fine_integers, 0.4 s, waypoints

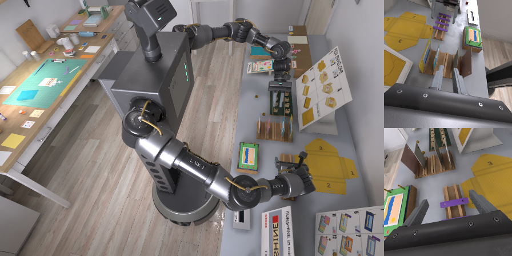R 614 -48 73, -3 77 -64, 100 3 -1, 98. L 551 252 136, 1 -76 -65, -100 -2 0, 22. Base. Camera 397 -610 1018, -24 57 -79, 96 24 -12
61446,-4769,7318,-16673,-17106,-7780,9814,55100,25236,13556,17235,-16977,7968,2156,0,0,0

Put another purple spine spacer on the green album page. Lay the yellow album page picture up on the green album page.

62454,-4982,5954,-16765,-17118,-7875,9814,55077,25229,13575,17226,-16976,7973,2156,3,0,0
